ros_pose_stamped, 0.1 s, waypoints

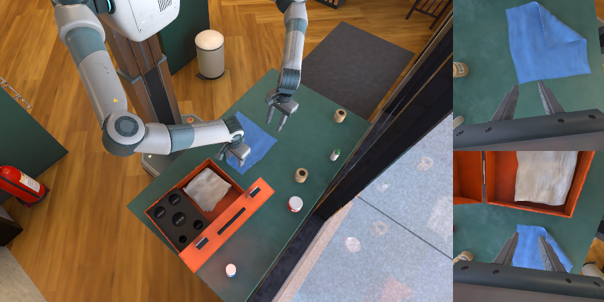R 598 -110 98, 0 12 -99, -100 7 0, 50. L 617 133 97, -1 -12 -99, -100 8 0, 50. Base. Camera 920 -534 1103, -33 37 -87, 76 65 -1
right_pose: {position: {x: 0.5983, y: -0.1104, z: 0.0979}, orientation: {x: -0.679, y: 0.731, z: 0.043, w: 0.043}}
right_gripper: {position: 0.0499}
left_pose: {position: {x: 0.6169, y: 0.1330, z: 0.0972}, orientation: {x: 0.678, y: -0.732, z: 0.042, w: 0.047}}
left_gripper: {position: 0.0497}
base: {forward: 0.0000, left: 0.0000, turn_left: 0.000}

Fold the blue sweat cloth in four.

right_pose: {position: {x: 0.5991, y: -0.0998, z: 0.0566}, orientation: {x: -0.680, y: 0.731, z: 0.037, w: 0.040}}
left_pose: {position: {x: 0.6157, y: 0.1219, z: 0.0557}, orientation: {x: 0.679, y: -0.732, z: 0.039, w: 0.040}}
base: {forward: 0.0000, left: 0.0004, turn_left: 0.000}
